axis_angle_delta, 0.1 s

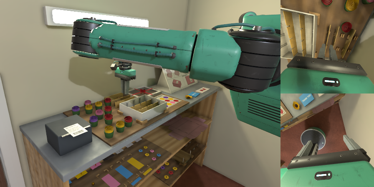R 412 -406 1074, 0 0 -100, 0 -100 0, 110. L 659 206 891, -1 0 -100, 97 24 -1, 14. Base. Camera -106 654 1195, 77 -55 -33, -57 -82 4

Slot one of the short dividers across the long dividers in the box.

right position: 0.0 0.0 0.0
left position: 0.0 0.0 -0.3; rotation: 0.47 -0.84 0.27 0.1
base: 0.0 0.0 0.0
